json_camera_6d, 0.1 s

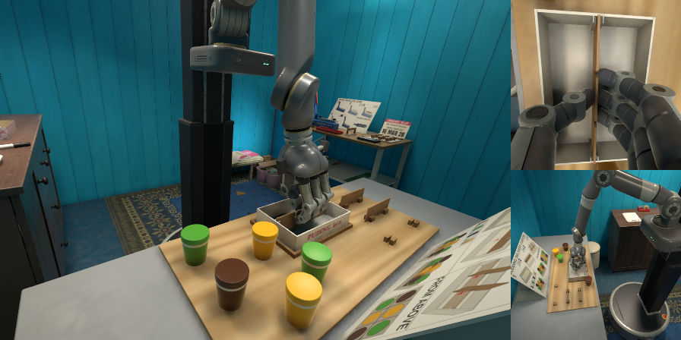R 120 97 588, 15 91 38, 59 23 -77, 0, tips 0 -12 176, 30 9 178, 0 9 178, -30 10 178. Base. Camera 341, 8 -94 -34
{"arm": {"position": [0.120, 0.097, 0.588], "rotation": [0.791, -0.339, 0.509, 0.594, 0.227, -0.772], "gripper": 0.000, "thumb": [0.000, -0.012, 0.176], "index": [0.030, 0.009, 0.178], "middle": [0.000, 0.009, 0.178], "ring": [-0.030, 0.010, 0.178]}, "base": [0.000, 0.000, 0.000]}

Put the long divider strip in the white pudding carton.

{"arm": {"position": [0.120, 0.099, 0.588], "rotation": [0.791, -0.340, 0.509, 0.594, 0.224, -0.773], "gripper": 0.000, "thumb": [0.000, -0.003, 0.172], "index": [0.030, 0.005, 0.176], "middle": [0.000, 0.005, 0.176], "ring": [-0.030, 0.005, 0.176]}, "base": [0.000, 0.000, 0.000]}
